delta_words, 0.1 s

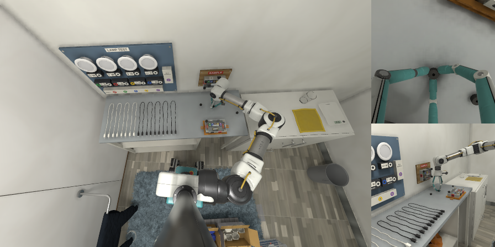R 236 1026 532, 0 100 0, -100 0 10, 17, tips 0 -14 199, 14 8 199, -12 7 200. Base. Camera 1042, 0 94 34, 100 0 0

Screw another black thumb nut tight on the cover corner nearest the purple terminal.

R right 1 up 22 near 2 ccw 3 close 15t500509498i489493496m512492496
